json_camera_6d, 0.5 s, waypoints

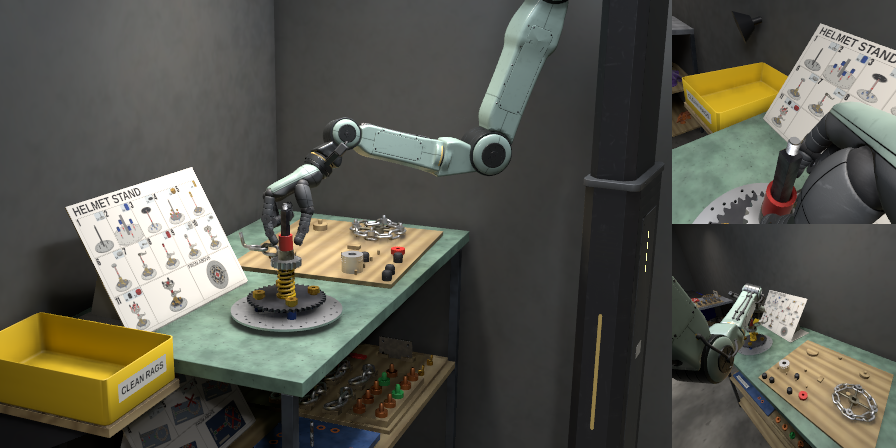R -105 28 2060, 1 99 -17, -100 0 -10, 17, tips 19 32 148, 20 82 150, 9 53 76, -13 51 67. Camera 763, 0 -96 -27
{"arm": {"position": [-0.105, 0.028, 2.060], "rotation": [0.094, -0.167, -0.981, -0.995, -0.003, -0.095], "gripper": 0.017, "thumb": [0.019, 0.032, 0.148], "index": [0.020, 0.082, 0.150], "middle": [0.009, 0.053, 0.076], "ring": [-0.013, 0.051, 0.067]}}

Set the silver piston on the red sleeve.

{"arm": {"position": [-0.099, 0.018, 2.073], "rotation": [0.092, -0.162, -0.982, -0.996, -0.008, -0.092], "gripper": 0.029, "thumb": [0.019, 0.022, 0.149], "index": [0.019, 0.091, 0.150], "middle": [0.008, 0.052, 0.089], "ring": [-0.013, 0.048, 0.079]}}
